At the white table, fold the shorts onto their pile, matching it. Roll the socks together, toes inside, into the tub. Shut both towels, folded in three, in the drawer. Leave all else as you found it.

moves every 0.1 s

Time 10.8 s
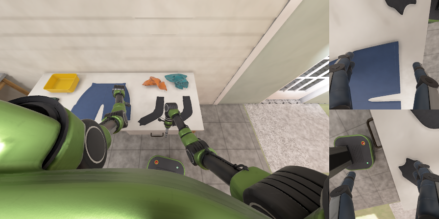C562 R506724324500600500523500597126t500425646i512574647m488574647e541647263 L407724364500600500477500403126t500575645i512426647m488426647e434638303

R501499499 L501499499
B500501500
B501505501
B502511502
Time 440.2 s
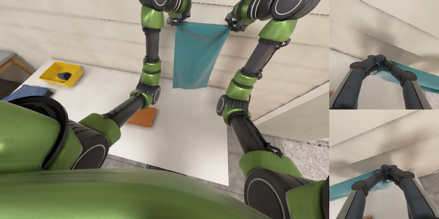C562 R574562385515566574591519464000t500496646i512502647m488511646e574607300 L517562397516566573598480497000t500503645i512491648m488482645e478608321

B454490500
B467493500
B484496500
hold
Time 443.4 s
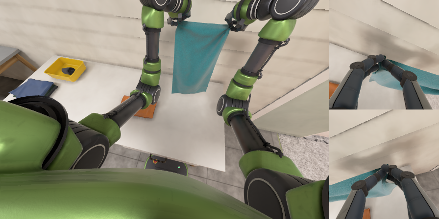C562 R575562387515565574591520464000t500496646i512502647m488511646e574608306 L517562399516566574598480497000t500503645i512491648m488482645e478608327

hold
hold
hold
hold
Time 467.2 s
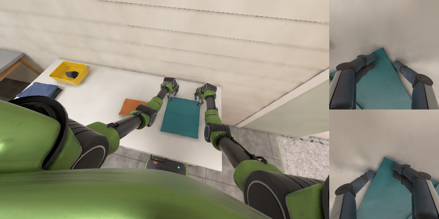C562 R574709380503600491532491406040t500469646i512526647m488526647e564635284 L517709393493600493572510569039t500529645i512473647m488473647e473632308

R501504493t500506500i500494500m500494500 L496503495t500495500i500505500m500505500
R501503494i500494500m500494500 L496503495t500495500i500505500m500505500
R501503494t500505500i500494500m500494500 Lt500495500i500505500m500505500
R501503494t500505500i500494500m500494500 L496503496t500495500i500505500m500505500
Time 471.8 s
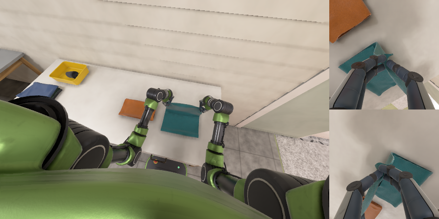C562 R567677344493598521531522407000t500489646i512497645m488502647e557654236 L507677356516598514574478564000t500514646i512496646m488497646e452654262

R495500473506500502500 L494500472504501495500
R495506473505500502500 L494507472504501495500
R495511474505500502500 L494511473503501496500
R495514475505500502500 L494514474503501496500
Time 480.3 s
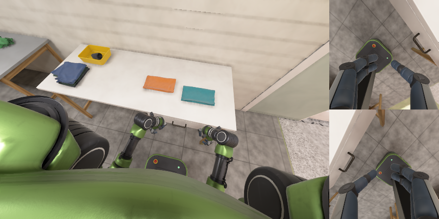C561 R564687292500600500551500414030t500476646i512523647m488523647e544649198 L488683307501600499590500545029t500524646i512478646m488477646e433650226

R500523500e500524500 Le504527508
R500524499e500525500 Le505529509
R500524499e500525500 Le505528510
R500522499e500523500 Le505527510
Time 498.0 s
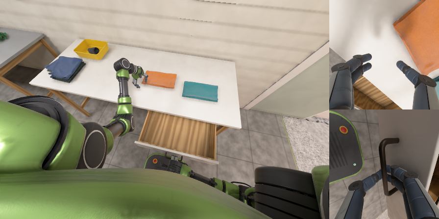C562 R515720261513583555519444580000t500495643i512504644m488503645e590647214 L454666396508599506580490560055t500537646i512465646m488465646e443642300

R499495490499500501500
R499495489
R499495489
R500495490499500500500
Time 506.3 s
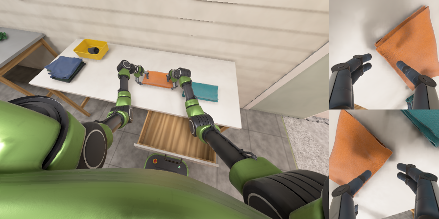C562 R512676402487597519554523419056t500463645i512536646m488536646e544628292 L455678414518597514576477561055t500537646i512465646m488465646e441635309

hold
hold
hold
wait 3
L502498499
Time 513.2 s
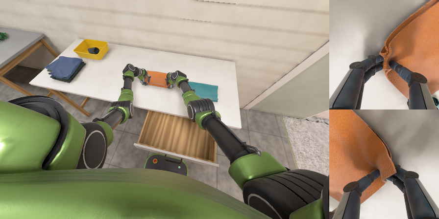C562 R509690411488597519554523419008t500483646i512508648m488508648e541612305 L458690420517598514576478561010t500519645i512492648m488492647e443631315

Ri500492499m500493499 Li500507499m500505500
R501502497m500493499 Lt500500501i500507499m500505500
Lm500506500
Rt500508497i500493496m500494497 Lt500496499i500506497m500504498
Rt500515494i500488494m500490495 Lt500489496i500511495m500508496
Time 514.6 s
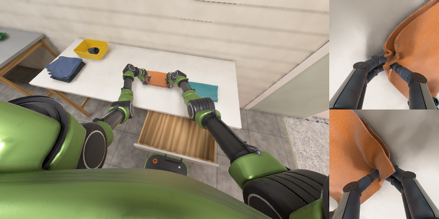C562 R509690411488597519554522419003t500484645i512504647m488504647e540611306 L459690420517598514576478561003t500518645i512499646m488498646e443630315

hold
hold
hold
hold
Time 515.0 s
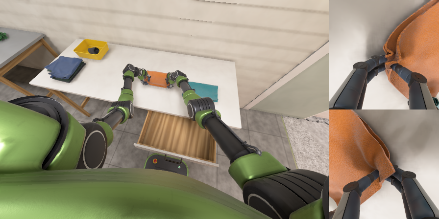C562 R509690411488597519554522419003t500484645i512504647m488504647e540611306 L459690420517598514576478561002t500518645i512499646m488498646e443630315

hold
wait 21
R502498495 L500496498499500501500
R502493494498499499500 L499491498
R502485493 L499483498498501502500
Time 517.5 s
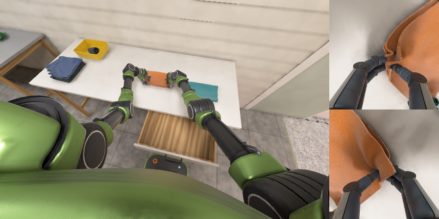C562 R509690410488598519554522419003t500484645i512504647m488504647e541612304 L458690420517598514576478561002t500518645i512499646m488498646e443631315

R502477493497500498500 L499476497498501502500m500511495
R502472490 L500471495498501502500
R502470488497500498500 L501470491498501502500
R502472485 L501472488
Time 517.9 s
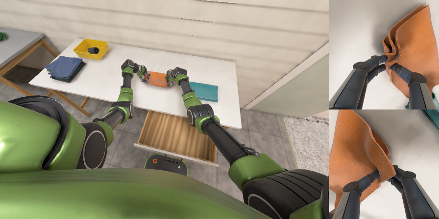C562 R509682407490598515555518418002t500484645i512504647m488504647e541618300 L458682418515598511577482561001t500517644i512499646m488499646e443631314

R502473485498500498500 L501473487499501502500
R501473486498500499500 L500473486499500502500
R501474486498500499500 L500473486499501502500
R501477488 L500478487
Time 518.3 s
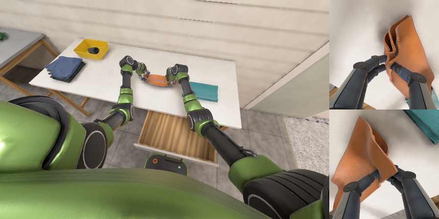C562 R509673403491599513555516418002t500484645i512504647m488504647e541623296 L458673414513599510578484560001t500517644i512499646m488499646e444633312

R501483490499500499500 L500483490499500501500
R501489493 L501489494499500501500
hold
hold
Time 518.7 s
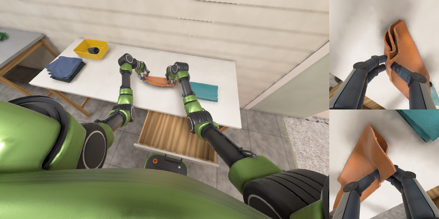C562 R509669401492599512555515418002t500484645i512504647m488504647e541624295 L458669412512599509578485560001t500517644i512499646m488499646e444634311

hold
hold
hold
hold
hold
R501499499
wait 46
R501492497 L500492496
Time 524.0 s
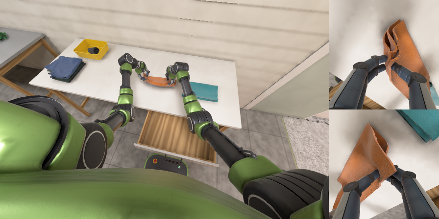C562 R509669401492599512555515418002t500484645i512504647m488504647e541624295 L458669412511599509578486560001t500517644i512499646m488499646e444633311

R501484494499500500500 L500484493500500501500
R501474488498500499500 L500474486499501501500
R501468481 L502468480498501502500
R503467474498501498500 L503467473498501502500
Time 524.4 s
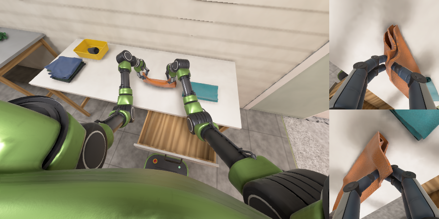C562 R509661397493599511555513418002t500484645i512504647m488504647e541625294 L458661407510599508579487560001t500517644i512499646m488499646e444634310

R504469470497501498500 L505469468498501503500
R507473466 L507474464
R509478464497500498500 L510478463498501503500
R513483462497500498500 L513483461498502502500
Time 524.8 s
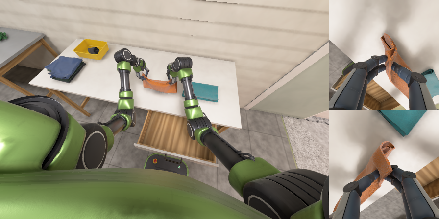C562 R511652386495600508555510417002t500484645i512504647m488504647e542630289 L460652396507600506580490559001t500517644i512499646m488498646e445638306

R515486461497500498500 L516486461497502503500
R518489461497500499500 L518489461
R520490461497500499500 L520490461498501502500
R521492461497500499500 L521492462498501502500
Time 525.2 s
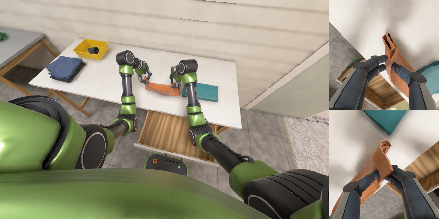C562 R517649373496600505555507417002t500484645i512504647m488504647e544636282 L466649384505600504581494558001t500517644i512499646m488498646e448642300

R521493461497500498500 L522493461498501502500
R521495461 L522495462498501502500
R522496461498500498500 L522496462498502502500
R523498461498500499500 L522498462
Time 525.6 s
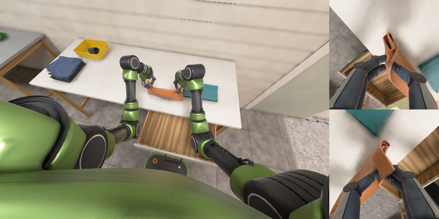C562 R524647361498600503555504417002t500484645i512504647m488504647e547641275 L473647371503600502582496557001t500517644i512499646m488498646e451645293

R523500461498500499500 L523499462
R523501462 L524501462499501501500
R524502462498500499500 L524502463499501501500
R524502463 L525503463
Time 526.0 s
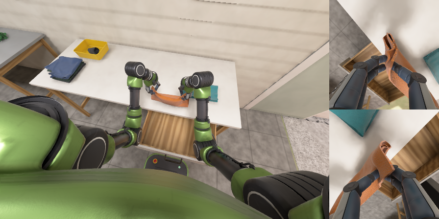C562 R532648348498600502555502417002t500484645i512504647m488504647e550646267 L481647359502600501583498556001t500517644i512499646m488498646e453649286

R524503463 L525504464499501501500
R524504463499500499500 L525505464
R525505463 L525505464499502501500
R525507464499500499500 L525506465
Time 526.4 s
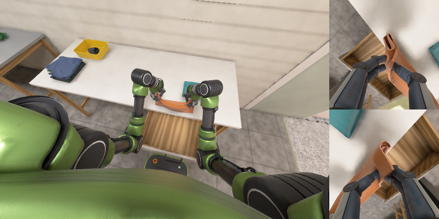C562 R540649336499600501555502417002t500484645i512504647m488504647e553650257 L489649348501600501584499555001t500517644i512499646m488498646e455651277

R525509465498500499500 L524509465499502501500
R523515467 L523515468
R522521470499500499500 L521522471
R518528475 L518529476500501500500
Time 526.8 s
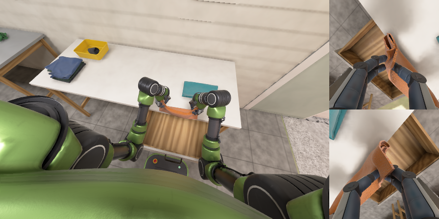C562 R547655326499600500555500417002t500484645i512504647m488504647e555653246 L496654337500600500584500554001t500517644i512499646m488498646e454653269

R514532480 L515533480
R510531486 L510532486500502500500
R505526492 L505526492
R502516496 L502517497
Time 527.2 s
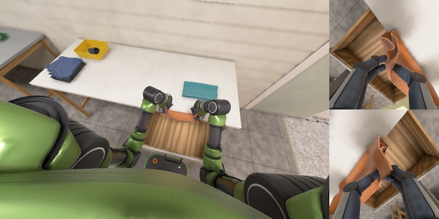C562 R551665322500600500555500417002t500485645i512504647m488504647e556655235 L500664333500600500585500552001t500516644i512499646m488498646e451655260

L500508499
hold
R500500499
hold
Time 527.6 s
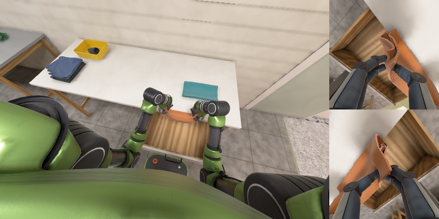C562 R551666321500600500555500417002t500485645i512504647m488504647e555655233 L500666333500600500585500552001t500516644i512499646m488498646e451655259

hold
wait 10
R500499496 L499499496
R499498492 L498499492
R498498487 L497498487
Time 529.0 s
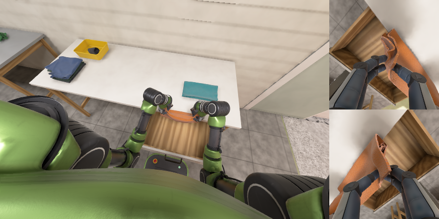C562 R550666320500600500555500417002t500485645i512504647m488504647e555655232 L500666332500600500585500552001t500516644i512499646m488498646e450655258

R496497483 L496498483
R496498481 L496498481
R496499480 L496499480
R497503482 L496503483
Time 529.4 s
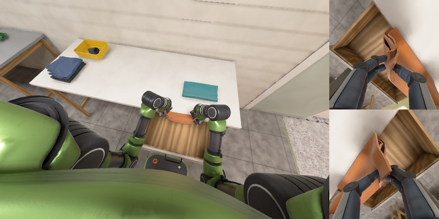C562 R549665315500600500555500417002t500485645i512504647m488504647e555655227 L499665327500600500585500552001t500516644i512499646m488498646e448655253

R497507485 L497507485
R498512489 L497512490
R498516493 L498516493
R499518496 L499518496
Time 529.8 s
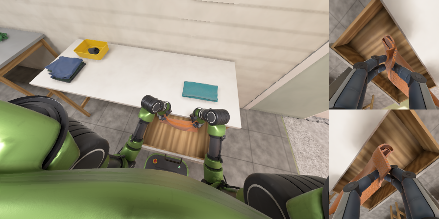C562 R548669311500600500555500417002t500485645i512504647m488504647e555655221 L498669323500600500585500552001t500516644i512499646m488498646e445655249

R500519498501500500500 L499520497
R501519500 L500519500501499499500
R501519502 L500518502
R501517505501500500500 L500517505
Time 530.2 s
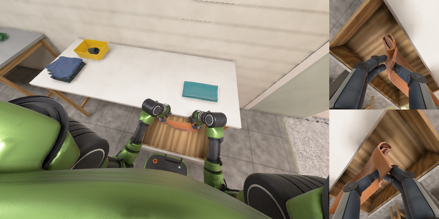C562 R549675311500600500555500417002t500485645i512504647m488504647e555654218 L498675323500600500585499553001t500516644i512499646m488498646e443654245

R501516508 L501516508501500499500
R502515510501500501500 L502516510
R503515511 L502515511
R502512509 L502512510
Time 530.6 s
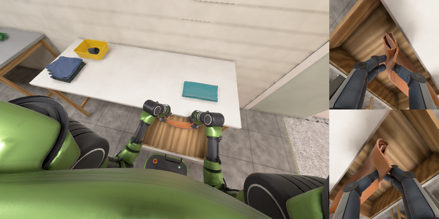C562 R549681315499600501555501417002t500485645i512504647m488504647e555654218 L498681326501600501585499553001t500516644i512499646m488498646e443654245

R502509507501500500500 L501509507
L500505504
hold
hold
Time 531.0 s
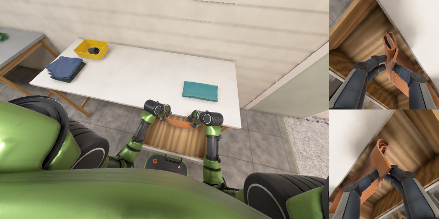C562 R550683317499600501555502417002t500485645i512504647m488504647e555654219 L499683328501600501585498553001t500516644i512499646m488498646e444655246

hold
L500499499
hold
hold
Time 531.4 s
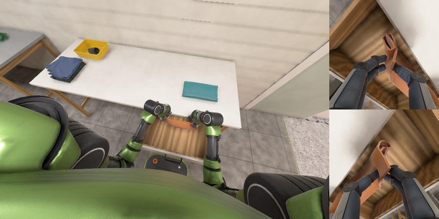C562 R550683317499600501555502417002t500485645i512504647m488504647e555654219 L499683328501600501585498553001t500516644i512499646m488498646e444655246

hold
hold
hold
hold
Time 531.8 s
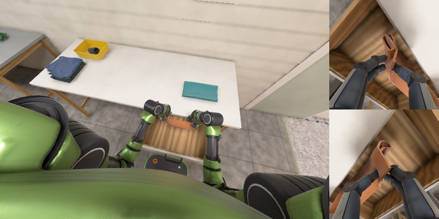C562 R550683317499600501555502417002t500485645i512504647m488504647e555654219 L499683328501600501585498553001t500516644i512499646m488498646e444655246

hold
hold
hold
hold
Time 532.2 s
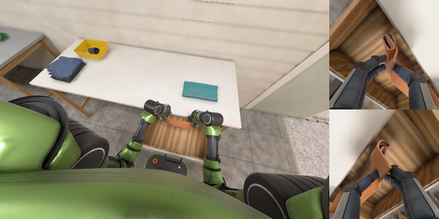C562 R550683317499600501555502417002t500485645i512504647m488504647e555654219 L499683328501600501585498553001t500516644i512499646m488498646e444655246

hold
hold
hold
hold
